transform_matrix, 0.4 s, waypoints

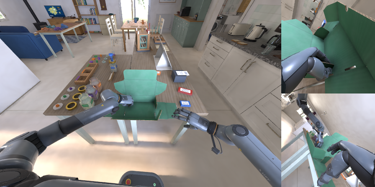R 422 -213 909, 46 47 -76, 31 71 63, 92, tips 16 -8 123, 29 101 125, 6 101 125, -17 101 121. L 571 134 840, 34 11 -93, -37 93 -3, 0, tips 18 -41 121, 24 -55 122, 6 -55 123, -13 -53 121. Base. Head 4 45. Camera 128 5 1421, 70 5 -71, 7 -100 0
right matrix: -0.832 0.309 0.460 0.422 0.523 0.714 0.466 -0.213 -0.185 0.628 -0.756 0.909; gripper: 0.092; thumb: 0.016 -0.008 0.123; index: 0.029 0.101 0.125; middle: 0.006 0.101 0.125; ring: -0.017 0.101 0.121
left matrix: -0.863 -0.372 0.342 0.571 -0.357 0.928 0.109 0.134 -0.358 -0.028 -0.933 0.840; gripper: 0.000; thumb: 0.018 -0.041 0.121; index: 0.024 -0.055 0.122; middle: 0.006 -0.055 0.123; ring: -0.013 -0.053 0.121
base: 0.000 0.000 0.000
head: 0.069 0.792

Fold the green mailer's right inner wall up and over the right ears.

right matrix: -0.832 0.257 0.492 0.417 0.527 0.641 0.557 -0.241 -0.172 0.723 -0.669 0.842; gripper: 0.096; thumb: 0.017 -0.011 0.123; index: 0.029 0.105 0.124; middle: 0.006 0.105 0.125; ring: -0.018 0.106 0.121
left matrix: -0.867 -0.374 0.328 0.570 -0.355 0.927 0.120 0.137 -0.350 -0.012 -0.937 0.827; thumb: 0.021 -0.060 0.112; index: 0.023 -0.045 0.118; middle: 0.006 -0.050 0.121; ring: -0.013 -0.051 0.120
head: 0.067 0.794
